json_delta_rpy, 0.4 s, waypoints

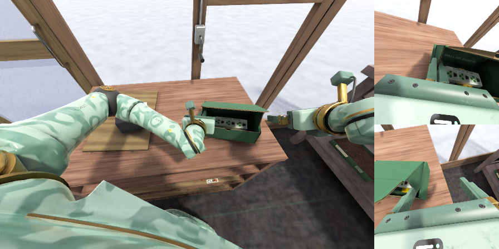R 540 -186 198, 69 13 -72, 37 -91 19, 110. L 526 95 110, 92 7 -38, 13 -98 15, 2. Base. Camera 171 27 501, 56 22 -80, 37 -93 0

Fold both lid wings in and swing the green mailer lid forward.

{"right": {"position": {"x": 2.2, "y": 17.8, "z": 29.6}, "rotation": {"roll": -6.3, "pitch": 8.5, "yaw": 13.2}}, "left": {"position": {"x": -0.2, "y": 0.2, "z": -0.8}, "rotation": {"roll": -0.3, "pitch": -0.4, "yaw": 0.0}, "grip": 0.00}, "base": {"forward": 0.0, "left": 0.1, "turn_left": 0.1}}
